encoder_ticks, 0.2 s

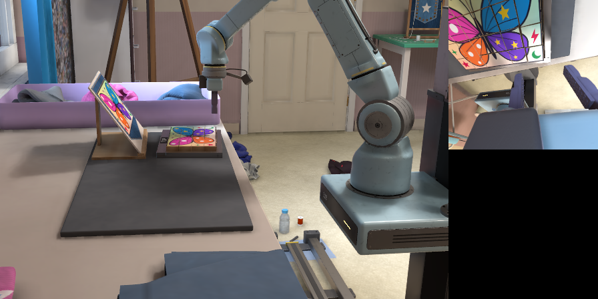R joints 39 26 3 105 -11 62 -50, 452 -262 100, 1 12 -99, -10 -99 -12, 60. Torso joints 375. Camera 625 1346 482, -12 -95 -30, -99 12 1
2490,2345,2088,3241,1922,2748,1479,60,375

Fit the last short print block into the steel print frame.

2471,2284,2071,3278,1889,2752,1503,60,375
